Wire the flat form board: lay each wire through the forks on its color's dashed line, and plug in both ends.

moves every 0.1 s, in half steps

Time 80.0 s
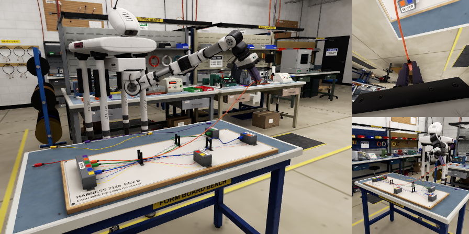C514 R603526536555583505461520590011e515505601

R559576498
R543568510
R527552510
R513528506
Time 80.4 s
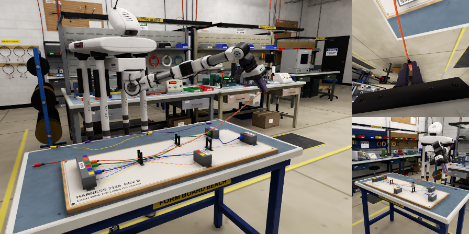C514 R610538537556583505461521590011e517512598

R504510503
hold
hold
hold
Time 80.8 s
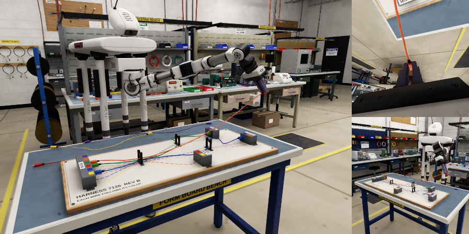C514 R611539538556583505462521590011e518513598

hold
hold
hold
hold
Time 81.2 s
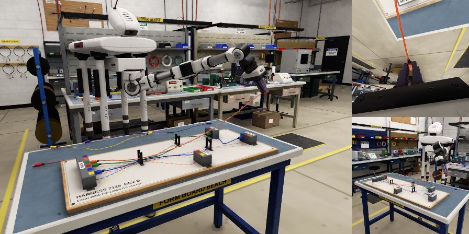C514 R611539538556583505461521590011e518513598

hold
R506524501
R514552502
R520574503
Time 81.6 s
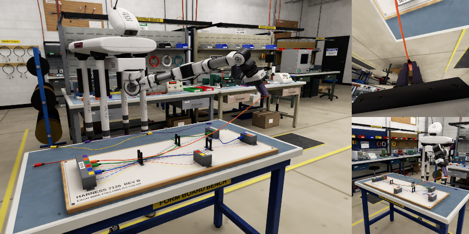C514 R613546538556583505461521590011e518515599

R520582503
R520584505
R520584505
R516584504
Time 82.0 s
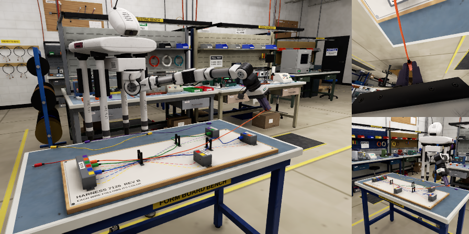C514 R617564539556583505461521590011e520523600

R510586499
R495578489502498502500e503542492
R479564475503498506500e499538480
R454532454505498511500e495516461
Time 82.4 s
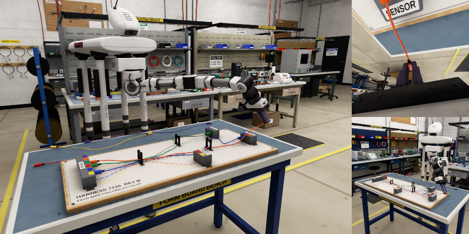C514 R615579536553584507460518590011e521532598

R434504437504496515500
R421486427504494517500
R421484427506494517500
R421486425506496519500
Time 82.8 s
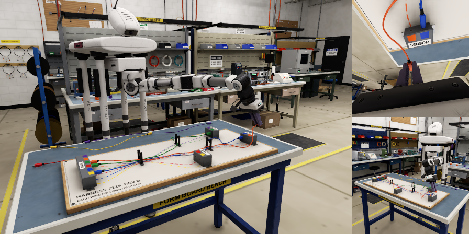C514 R599577521543590512455510589011e518530586

R421488427506496519500
R420496431506496517500
R419510441506496515500
R429542469505496511500
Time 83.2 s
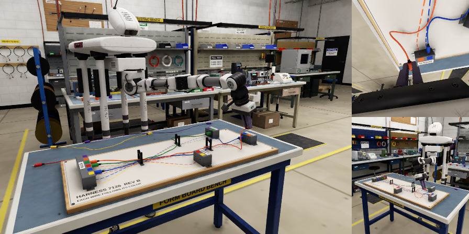C514 R582577507532593516452501588011e511529571

R443570501501498506500
R466578528
R483568538
R501544540
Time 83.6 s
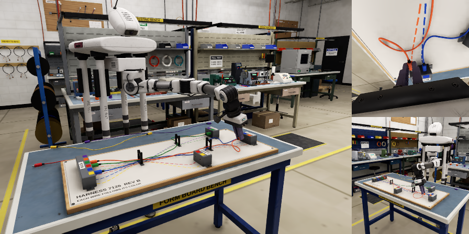C514 R576592512530594516451500587011e517536582

R513522536
R513508524
hold
hold
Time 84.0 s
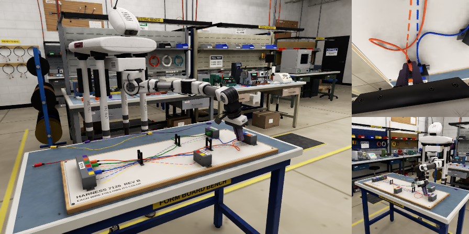C514 R577594516530594516451500587011e519537587

hold
hold
R512502498
R523504495
R522504499
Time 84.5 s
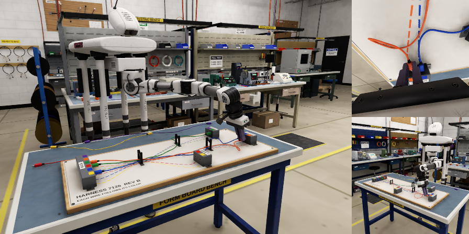C514 R580594516530594516451500587011e518537584

R518502504
R515500508
R515500508
R517500508
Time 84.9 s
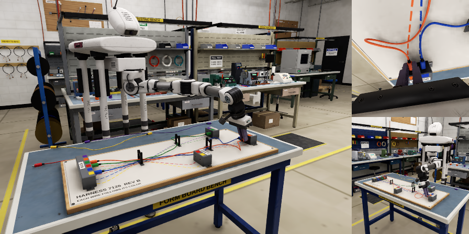C514 R583594516530594516451500587011e517537583

R517500508
R513500506
hold
hold
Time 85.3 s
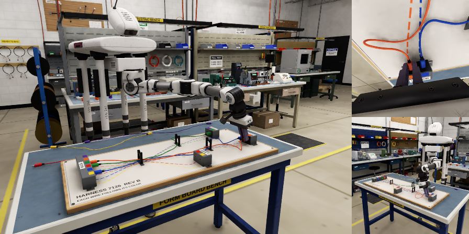C514 R583594517529594516452500587011e517537583

R504500501
R498500498
R498500498
R498500500
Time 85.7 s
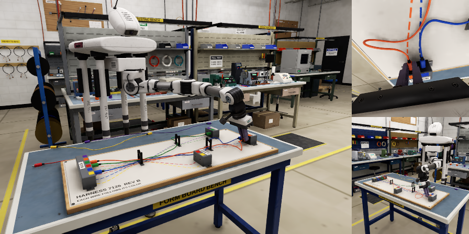C514 R583594517530594516451500587011e517537583

hold
hold
R498500500500500500510
hold
hold
